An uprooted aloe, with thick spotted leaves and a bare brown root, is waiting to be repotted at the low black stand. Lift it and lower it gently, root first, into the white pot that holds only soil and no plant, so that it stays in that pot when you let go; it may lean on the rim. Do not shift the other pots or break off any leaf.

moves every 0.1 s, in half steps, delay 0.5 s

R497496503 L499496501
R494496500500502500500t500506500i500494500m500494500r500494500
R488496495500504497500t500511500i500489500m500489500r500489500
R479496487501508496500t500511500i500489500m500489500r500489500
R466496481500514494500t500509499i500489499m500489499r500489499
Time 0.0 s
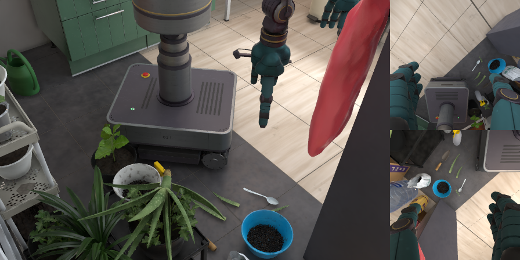C544 R560722524501600500513500599202t500381732i537616735m500616735r463616735e553524534 L643712616500600500488500401202t500620732i537383734m500383734r463383734e585537652

R453496469501520493500t500507499i500489499m500489499r500489499
R441496464501524490500t500506500i500489500m500489500r500489500
R428496449499528489500t500506500i500488500m500488500r500488500
R420496445501532487500t500508500i500487500m500487500r500487500
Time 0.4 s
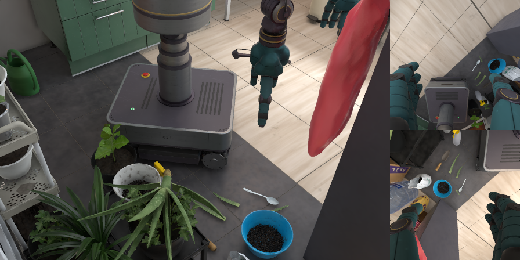C544 R559722523502600500514500599190t500389733i537607735m500607735r463607735e553524534 L643712616500600500488500401202t500620732i537383734m500383734r463383734e585537652

R414494440501536487500t500508500i500488500m500488500r500488500
R411494437499538486500t500509499i500488500m500488500r500488500
R413494438499536486500t500509499i500487500m500487500r500487500
R414494437499536486500t500510499i500488500m500488500r500488500
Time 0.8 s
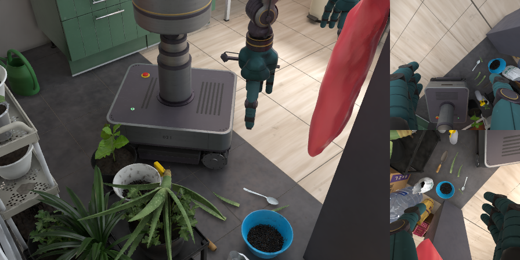C544 R550722516507600500529498596167t500398732i537593734m500593734r463593734e550524532 L643712616500600500488500401202t500620732i537383734m500383734r463383734e585537652

R413494436499536486500t500511500i500488500m500488500r500488500
R411496437498534485500t500512500i500488500m500488500r500488500
R410496436498534485500t500512500i500488500m500488500r500488500
R410494436498534485500t500512500i500488500m500488500r500488500
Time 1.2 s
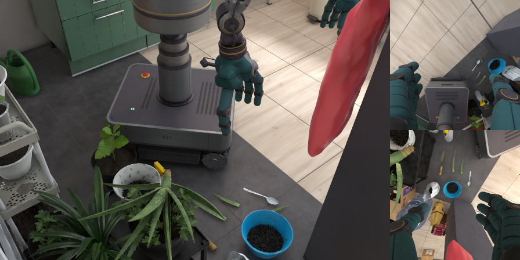C544 R533721503516599497551494586141t500408732i537578734m500578734r463578734e539526522 L643712616500600500488500401202t500620732i537383734m500383734r463383734e585537652

R410494436496534483500t500511500i500488500m500488500r500488500
R410494436495534485500t500512500i500488500m500488500r500488500
R408494434495534485500t500512500i500488500m500488500r500488500
R410494436495532485500t500512500i500488500m500488500r500488500
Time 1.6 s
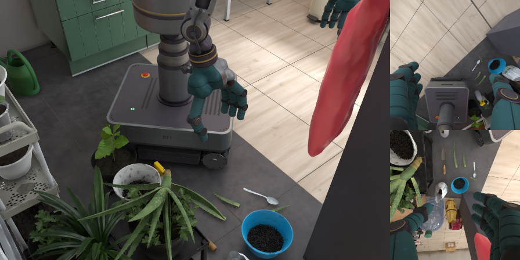C544 R516721490524597491570489571114t500420732i537562734m500562734r463562734e522528510 L643712616500600500488500401202t500620732i537383734m500383734r463383734e585537652

R410496436493532483500t500512500i500495500m500495500r500495500
R411496437492532485500t500512500i500495500m500495500r500495500
R410496436492530485500t500512500
R411494434492530485500t500512500
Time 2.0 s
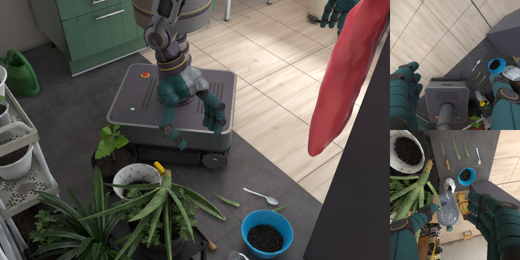C544 R498720476531593483583481552085t500434732i537548734m500548734r463548734e504532502 L643712616500600500488500401202t500620732i537383734m500383734r463383734e585537652

R413498436492528485500t500501500i500499500m500499500r500499500
R417500437491526486500t500504499i500497500m500497500r500497500
R428506439491524486500t500503500i500499500m500499500r500499500
R443512438491522489500t500505500
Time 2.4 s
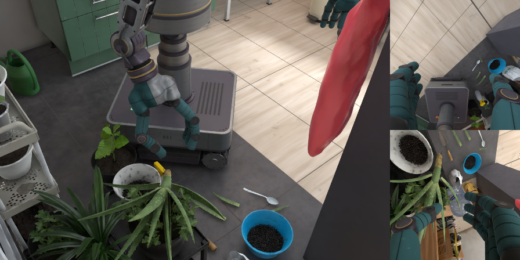C544 R481720463536589472591473533063t500448732i537539734m500539734r463539734e487537497 L643712616500600500488500401202t500620732i537383734m500383734r463383734e585537652

R463524443494516492500i500501500m500501500r500501500
R480530445494512495500t500501500i500499500m500499500r500499500
R497538449494508498500t500506498i500497499m500497499r500497499
R507542456t500502500i500501500m500501500r500501500
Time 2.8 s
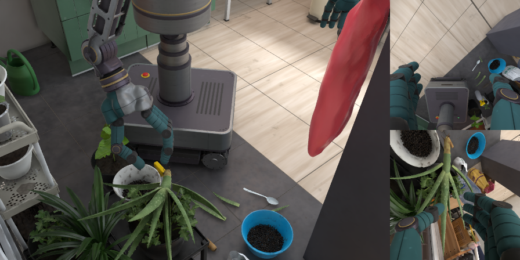C544 R463720449539584461592465517053t500455731i537536734m500536734r463536734e472543494 L643712616500600500488500401202t500620732i537383734m500383734r463383734e585537652

R516538464t500502500i500499500m500499500r500499500
R520532472t500499501i500502501m500502501r500502501
R517522481499502501500
R512514487
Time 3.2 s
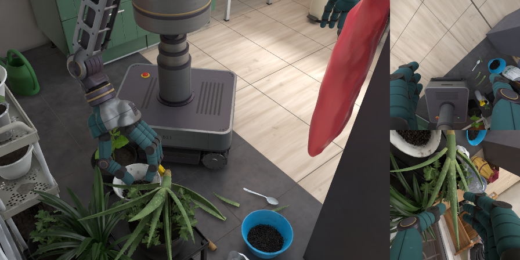C544 R456725437541580455591459509049t500458732i537536734m500536734r463536734e464553493 L643712616500600500488500401202t500620732i537383734m500383734r463383734e585537652

R505506494i500501500m500501500r500501500
R503502500
hold
hold
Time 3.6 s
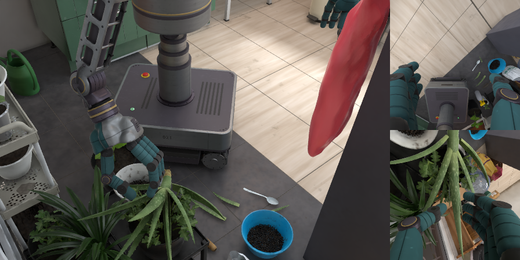C544 R459733429540579454591459508047t500460731i537536735m500536735r463536735e463562492 L643712616500600500488500401202t500620732i537383734m500383734r463383734e585537652

hold
hold
R499496501
R497494503
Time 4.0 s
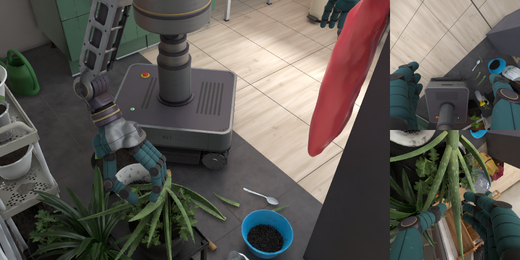C544 R460735428540579454591459508048t500460732i537537735m500537735r463537735e464564492 L643712616500600500488500401202t500620732i537383734m500383734r463383734e585537652

R497492503
hold
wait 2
R501496496
R504498490
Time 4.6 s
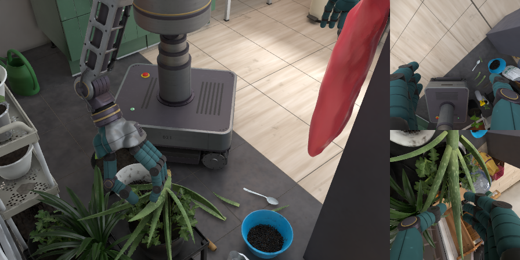C544 R460735428539579453591459508048t500460732i537537735m500537735r463537735e465564492 L643712616500600500488500401202t500620732i537383734m500383734r463383734e585537652

R509502484501500501500
R511510478
R515516474
R517522475500498500500
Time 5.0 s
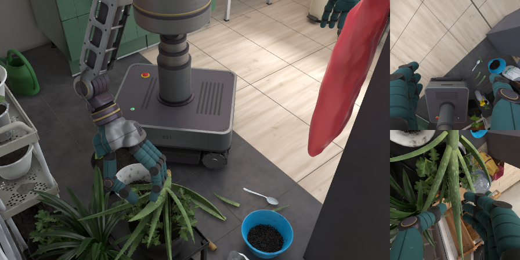C544 R460734428539579453591459508048t500460732i537537735m500537735r463537735e465564492 L643712616500600500488500401202t500620732i537383734m500383734r463383734e585537652

R517526481
R515524484499500501500
R513520488
R514514491
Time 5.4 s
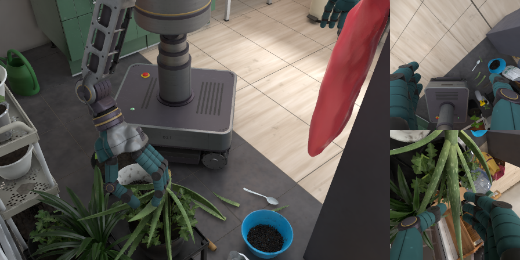C544 R462736424539580454591460508049t500460732i537537735m500537735r463537735e466565492 L643712616500600500488500401202t500620732i537383734m500383734r463383734e585537652

R508510494
R505504497
hold
R500496500
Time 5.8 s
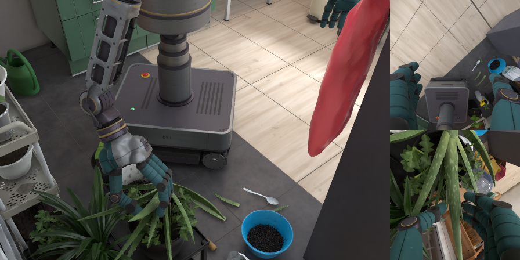C544 R465742420540580455591460509049t500460732i537537735m500537735r463537735e467572492 L643712616500600500488500401202t500620732i537383734m500383734r463383734e585537652

R499496501
hold
hold
Rt500504500i500495500m500495500r500495500
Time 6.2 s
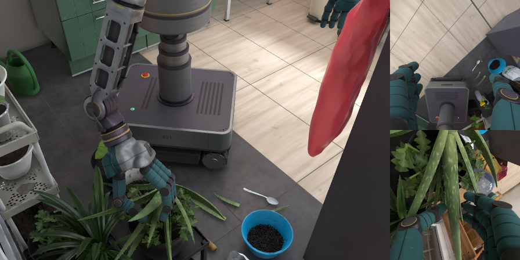C544 R467745418539580455591460508049t500460732i537537735m500537735r463537735e468575492 L643712616500600500488500401202t500620732i537383734m500383734r463383734e585537652

hold
Rt500504500i500495500m500495500r500495500
Rt500504500i500495500m500495500r500495500
Rt500504500i500495500m500495500r500495500
Rt500504500i500495500m500495500r500495500
Rt500504501i500495500m500495500r500495500
Rt500504501i500495500m500495500r500495500
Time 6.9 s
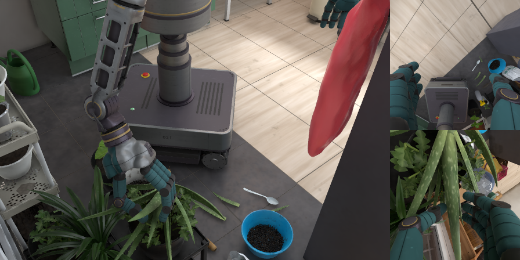C544 R467745418539580454591460508043t500463732i537533735m500533735r463533735e468575492 L643712616500600500488500401202t500620732i537383734m500383734r463383734e585537652

Rt500504500i500495500m500495500r500495500
Rt500506500i500495500m500495500r500495500
Rt500506500i500495500m500495500r500495500
Rt500505500i500495500m500495500r500495500
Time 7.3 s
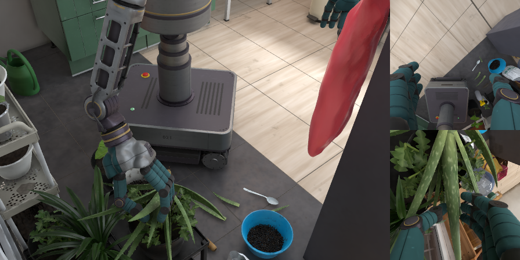C544 R467745418539580454591460508032t500467731i537528735m500528735r463528735e468575492 L643712616500600500488500401202t500620732i537383734m500383734r463383734e585537652

Rt500506500i500495500m500495500r500495500
Rt500506500i500494500m500494500r500495500
Rt500505500i500494500m500494500r500494500
Rt500500499i500500499m500494500r500494500
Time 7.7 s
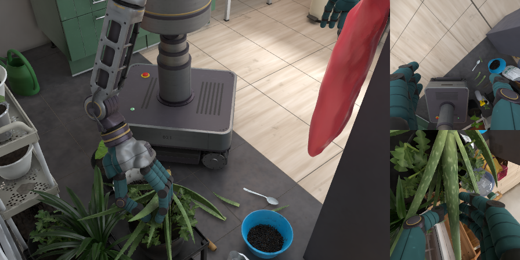C544 R467745418539580454591460508022t500472732i537522735m500522735r463522735e468575492 L643712616500600500488500401202t500620732i537383734m500383734r463383734e585537652

Rt500502499i500497499m500499500r500499500
Rt500510496i500494497m500497498r500497498
Rt500517493i500490496m500494496r500494496
Rt500522491i500487495m500491496r500490495
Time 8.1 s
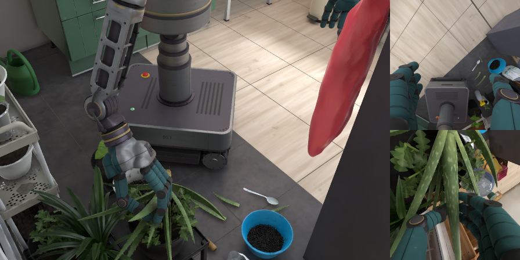C544 R467745418539580454591460508009t500478732i537517735m500515735r463516735e468575492 L643712616500600500488500401202t500620732i537383734m500383734r463383734e585537652

Rt500519492
Ri500486495r500492497
hold
hold
R497494500503500500500
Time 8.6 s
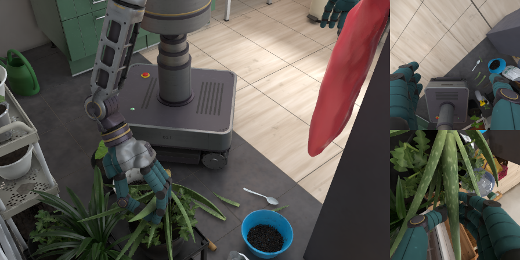C544 R467745418539580454591460508001t500481731i537515735m500511734r463512734e468575492 L643712616500600500488500401202t500620732i537383734m500383734r463383734e585537652

R496490502505500497500
R494482500508500494500
R492474503508502491500
R495468509508506491500
R494468519508510491500
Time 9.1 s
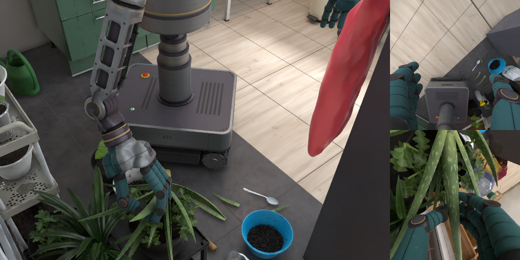C544 R467745418540580454591460508000t500483731i537515735m500510733r463511733e468575492 L643712616500600500488500401202t500620732i537383734m500383734r463383734e585537652

R497470521505512491500
R493476523504514490500
R491480522502514489500
R488482516502512486500
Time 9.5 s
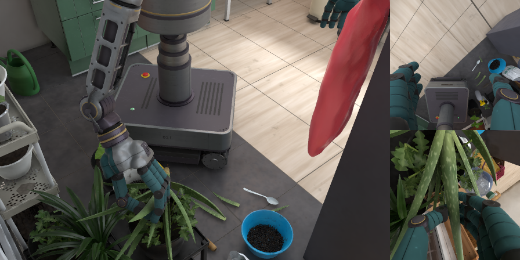C544 R466743418542580457590456507000t500483731i537514736m500510733r463512734e466574492 L643712616500600500488500401202t500620732i537383734m500383734r463383734e585537652

R486482509506508481500
R483482504510504480500
R483480498513500479500
R486478498513496482500
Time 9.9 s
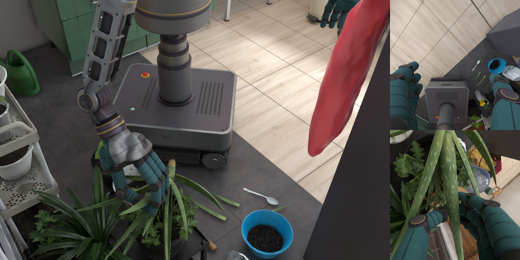C544 R466738422543578455587451498000t500483731i537514736m500510733r463512734e464569492 L644712616500600500488500401202t500620732i537383734m500383734r463383734e585537652

R489476503515494484500
R492474509515496484500i500486494
R495474517515496484500
R500472521516496485500
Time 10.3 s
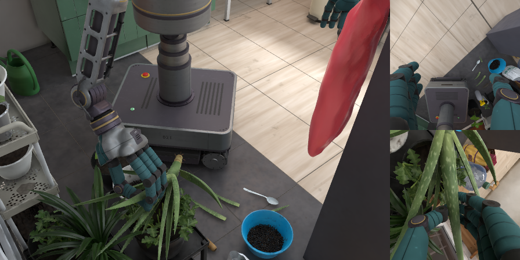C544 R463736423547575453581443491000t500483731i537514735m500510733r463512734e458569493 L643712616500600500488500401202t500620732i537383734m500383734r463383734e585537652

R503470527512496487500
R503468530508496488500
R504470538504496490500
R501466538500496492500
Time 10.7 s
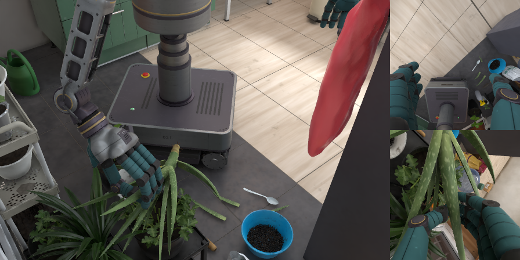C544 R462732424556573461575435487000t500483731i537514735m500510734r463513734e453571494 L643712616500600500488500401202t500620732i537383734m500383734r463383734e585537652

R498464544494496492500
R497462546487494494500
R494460546481494497500
R491460546476494500500
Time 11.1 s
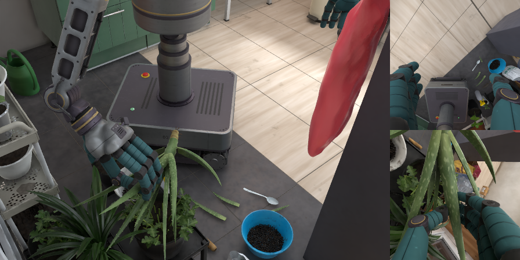C544 R462727429563571468571431485000t500483731i537513735m500510734r463513734e451569494 L643712616500600500488500401202t500620732i537383734m500383734r463383734e585537652

R487460545472494502500
R487460542469494505500
R485460538469496507500
R485458535469498510500
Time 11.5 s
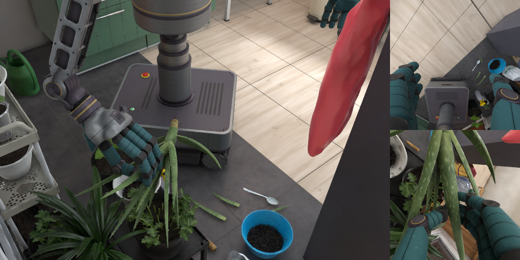C544 R462721437566567466569428490000t500483731i537513735m500510734r463512734e449564494 L643712616500600500488500401202t500620732i537383734m500383734r463383734e585537652

R486458533471502512500
R486460533470502513500t500516493i500487493m500494497r500490496
R485460535468504515500
R484462536467504513500
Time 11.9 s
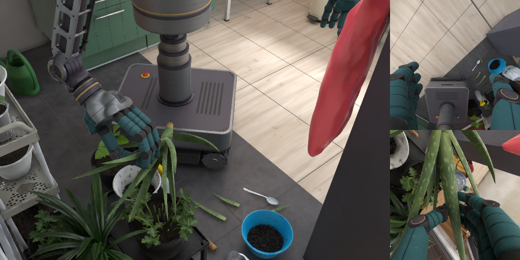C544 R460714445564561454572431507000t500483731i537513735m500510734r463512734e444557496 L643712616499600500488500401202t500620732i537383734m500383734r463383734e585537652

R485464535467504513500
R485472532467502513500e472532504
R485478529467502513500
R482482532467504513500
